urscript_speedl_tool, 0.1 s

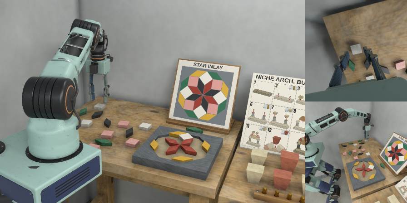R -235 593 1519, 0 100 0, 94 0 -33, 56. Base. Camera 652, 1 37 93, 100 -2 0

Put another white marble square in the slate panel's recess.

speedl(in_tool([0.005, 0.002, 0.060, 0.00, 0.00, 0.05]), a=5)
rq_move(152)
set_base([0.000, 0.000, 0.00])
